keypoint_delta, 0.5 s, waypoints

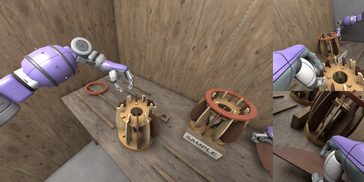R 582 494 194, -1 100 -7, -73 4 68, 33, tips 15 14 111, 15 80 113, 6 45 64, -10 43 56. L -48 284 356, 30 91 -29, -93 20 -31, 20, tips 15 -29 125, 24 -64 126, 6 -64 125, -10 -40 66. Base. Camera 558, 0 64 77, 100 0 0

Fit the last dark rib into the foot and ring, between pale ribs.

R441486483469472430485482402t501516497i503484496m500500500r500500500 L505452426505515573513501535t500500500i500500500m500499501r500500500 B500500500
